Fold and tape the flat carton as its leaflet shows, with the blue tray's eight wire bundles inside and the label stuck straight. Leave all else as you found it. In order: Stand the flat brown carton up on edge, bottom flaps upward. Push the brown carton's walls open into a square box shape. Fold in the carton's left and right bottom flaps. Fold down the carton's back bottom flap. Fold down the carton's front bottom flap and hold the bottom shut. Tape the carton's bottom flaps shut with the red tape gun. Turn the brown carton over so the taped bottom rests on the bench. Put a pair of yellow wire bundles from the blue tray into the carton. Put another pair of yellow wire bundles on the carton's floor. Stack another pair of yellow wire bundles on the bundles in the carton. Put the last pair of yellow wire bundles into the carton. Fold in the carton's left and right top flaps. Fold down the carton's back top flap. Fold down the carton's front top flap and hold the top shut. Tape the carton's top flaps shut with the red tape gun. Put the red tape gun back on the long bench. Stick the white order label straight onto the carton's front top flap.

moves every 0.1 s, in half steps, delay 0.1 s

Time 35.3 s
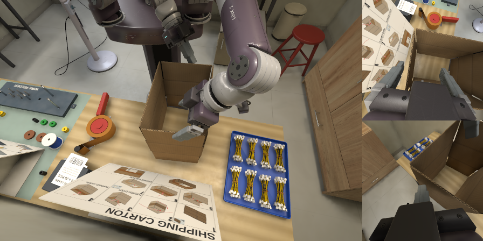C562 R509608363549567444425500434000e449512415 L497604302448585508515499599094e520545365

hold
R497498504500500500500
hold
L501500502
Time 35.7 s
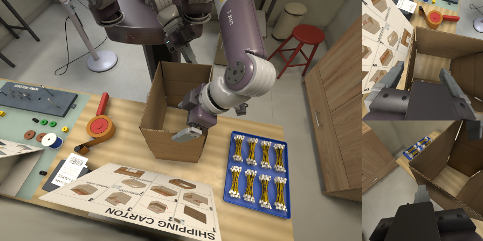C562 R510610362549567445425500434000e451513413 L496606302448585508515500599094e520545365

R498498492 L501498511
R495498478500502500500 L501496527
R492500468503504501500 L504496537498500496500
R492502464503508501500 L504496541499500494500
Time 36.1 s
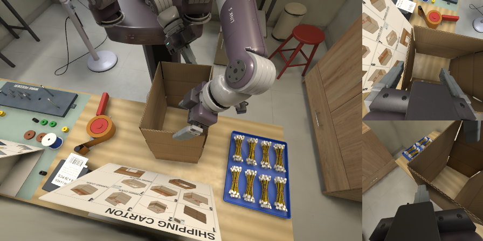C562 R510610359549567444425500434000e451513412 L497606304448585508515500599094e520541367

R493508461501512502500 L505500543499500494500
R494516458501514502500 L506506546501500493500
R493520461502514504500 L506514546501500493500
R493522470502514504500 L505522543501500493500
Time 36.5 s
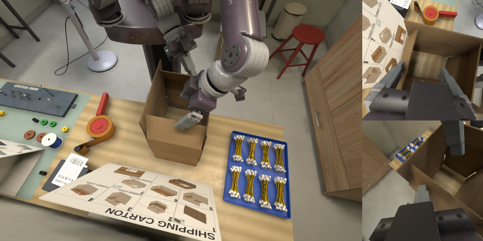C562 R509612351544569443420501440000e453516407 L498607313451587506514501599094e519531373

R495526478504514503500 L505528538502502490500
R495530482504514503500 L503530532502502490500
R496532488504510503500 L502532526500500491500
R497530495503506501500 L502534521500500491500
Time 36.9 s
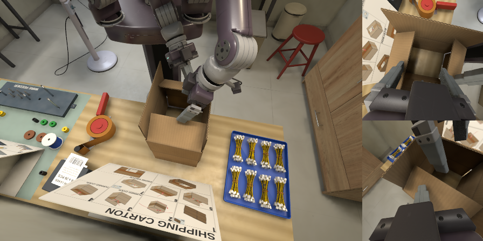C562 R508617345537571440415500448000e457519403 L499612320457590506514501599094e518527377

R497528499 L501536520502500490500
R496522502 L500536518501500493500
R496514505 L502536517500500496500
L501536515
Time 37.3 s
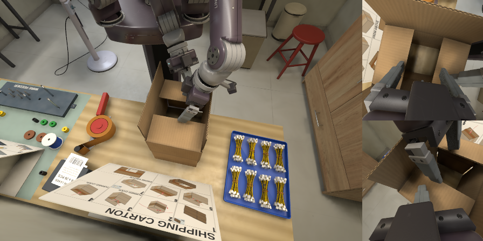C562 R508621344535572440413501450000e459522401 L499620324462592505514500599094e517526378

L501526511
L499514507
hold
hold
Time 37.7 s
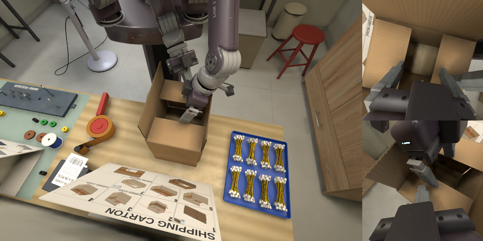C562 R508622344535572440413501450000e459522401 L500625326463593505514501599094e517528377

R497496504
R496470509500496500500
R493440513500492500500
R482434512500484500500
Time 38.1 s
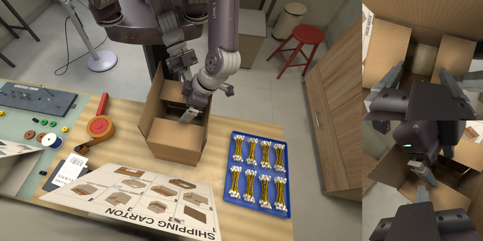C562 R507619344536572440414500449000e457520402 L500626326463593505514501599094e517528377

R472440508500478500500
R466446504500474500500
R468454503502476499500
R470468500503482501500
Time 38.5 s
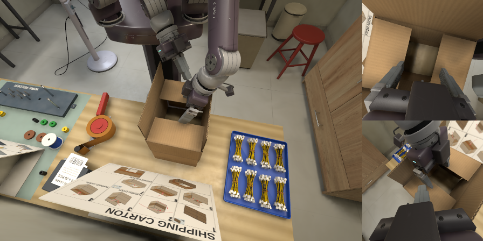C562 R502606346545572446423500436000e445512408 L500626326463593505514500599094e517528377

R473478496502486504500
R476484497502486504500
R478486498504486503500
R477486499504488503500
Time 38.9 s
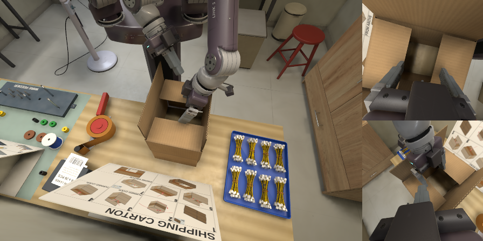C562 R496601345549573453431500428000e438508409 L500626326463593505514500599094e517528377

R477484499504488503500
R477484499504486503500
R474486498503486501500
R467484493502482504500
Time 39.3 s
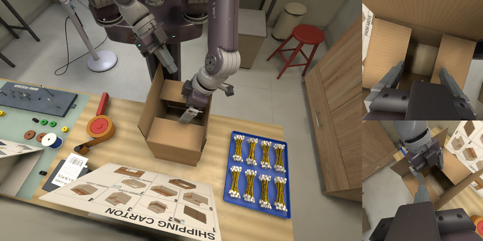C562 R491597344552575459438500421000e435505408 L500626326463593505514500599094e517528377

R438480476504468507500
R405482462506456508500
R397498451506454508500
R412514445504458507500
